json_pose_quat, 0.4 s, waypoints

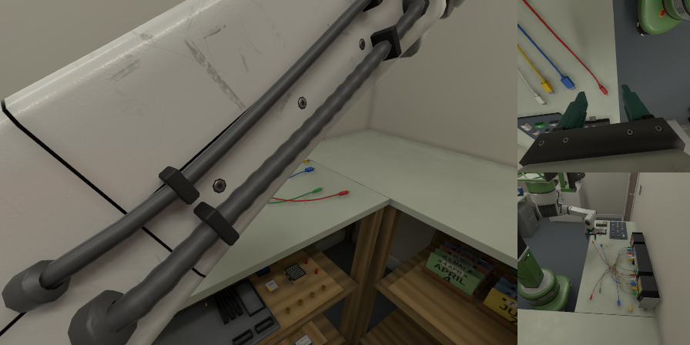R 540 230 98, -1 21 -98, -100 -4 0, 62. Base. Camera 167 245 419, 78 -44 -45, -51 -86 -3
{"arm": {"position": [0.540, 0.230, 0.098], "rotation": [0.073, -0.716, 0.690, 0.074], "gripper": 0.062}, "base": [0.000, 0.000, 0.000]}

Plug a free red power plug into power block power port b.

{"arm": {"position": [0.540, 0.236, 0.091]}}
